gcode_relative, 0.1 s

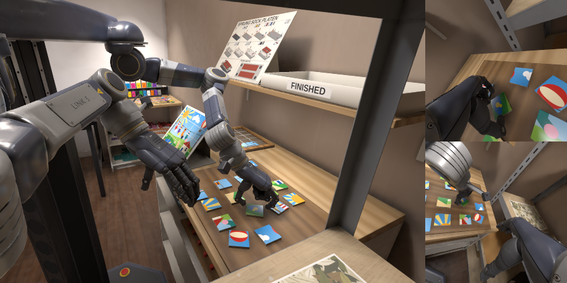R 343 -81 174, 0 0 -100, 100 0 0, 96, tips 15 -12 123, 21 106 124, 4 106 125, -13 107 122, -28 104 102. L 525 100 29, 0 0 -100, -100 -6 0, 36, tips 15 -12 112, 15 -82 113, 6 -43 74, -10 -41 66, -21 -39 60. Base. Camera 535 -444 458, -23 89 -39, 97 26 1

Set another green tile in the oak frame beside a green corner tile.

T2 G91 G1 X-0.3 Y-1.8 Z-4.3 A0.0 B0.0 C0.0 S36.7
